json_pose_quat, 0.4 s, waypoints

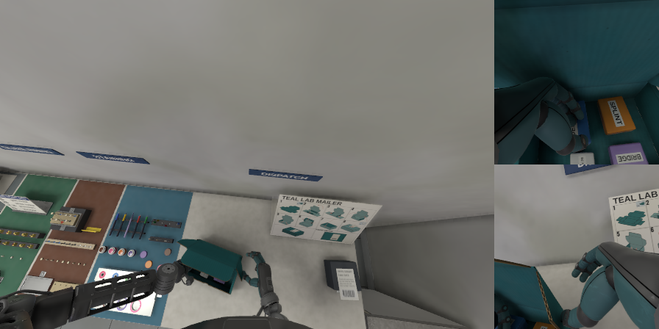R 127 0 151, 32 64 -70, 94 -33 14, 55, tips 16 11 124, 24 81 125, 6 82 126, -10 40 66. L 129 186 57, -33 -40 -86, -94 12 31, 23, tips 15 -27 124, 24 -66 125, 6 -64 124, -10 -40 66. Base. Head 0 66. Camera 219 0 966, 41 0 -91, 0 -100 0
{"right": {"position": [0.127, 0.000, 0.151], "rotation": [0.170, -0.736, -0.555, -0.348], "gripper": 0.055, "thumb": [0.016, 0.011, 0.124], "index": [0.024, 0.081, 0.125], "middle": [0.006, 0.082, 0.126], "ring": [-0.010, 0.040, 0.066]}, "left": {"position": [0.129, 0.186, 0.057], "rotation": [0.267, 0.663, -0.699, 0.035], "gripper": 0.023, "thumb": [0.015, -0.027, 0.124], "index": [0.024, -0.066, 0.125], "middle": [0.006, -0.064, 0.124], "ring": [-0.010, -0.040, 0.066]}, "base": [0.000, 0.000, 0.000], "head": [0.000, 1.151]}

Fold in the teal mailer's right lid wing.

{"right": {"position": [0.126, 0.036, 0.150], "rotation": [0.180, -0.737, -0.555, -0.342], "gripper": 0.056, "thumb": [0.017, 0.012, 0.125], "index": [0.024, 0.079, 0.126], "middle": [0.006, 0.079, 0.125]}, "left": {"position": [0.129, 0.187, 0.050], "rotation": [0.269, 0.663, -0.698, 0.032], "gripper": 0.039, "thumb": [0.014, -0.027, 0.124], "middle": [0.006, -0.095, 0.130], "ring": [-0.010, -0.040, 0.065]}}
